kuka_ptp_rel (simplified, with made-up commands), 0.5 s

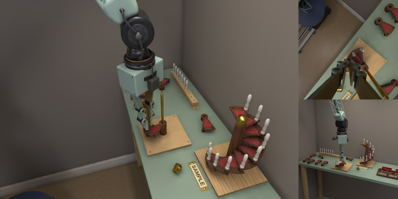R joints 7 47 104 0 28 -127, 795 -96 124, 0 0 -100, 87 50 0, 8. Torso joints 270. Base. Camera 696 -617 652, 17 76 -63, 96 -27 -7

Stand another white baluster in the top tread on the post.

PTP_REL {A1 0.02, A2 0.47, A3 0.01, A4 0.00, A5 -0.49, A6 -0.02}
GRIP(0.2)
